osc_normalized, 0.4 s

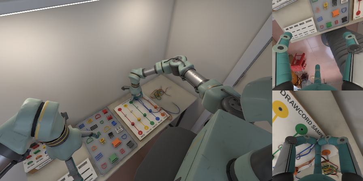R 558 -340 775, 0 0 -100, 16 -99 0, 4, tips 0 -12 132, 7 6 131, -7 5 131. L 405 171 1070, 0 0 -100, 0 -100 0, 142, tips 0 82 147, 71 -41 147, -71 -41 147. Base. Camera 159 149 1537, 43 -54 -73, -78 -62 -1

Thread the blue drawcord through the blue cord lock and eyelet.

[0.000, 0.000, 0.000, 0.000, 0.000, 0.000, 0.78, 0.000, -0.061, 0.028, 0.068, 0.039, 0.031, -0.070, 0.046, 0.032, 0.000, 0.000, 0.000, 0.000, 0.000, 0.000, -1.00, 0.000, 0.000, 0.000, 0.000, 0.000, 0.000, 0.000, 0.000, 0.000, 0.000, 0.000, 0.000]
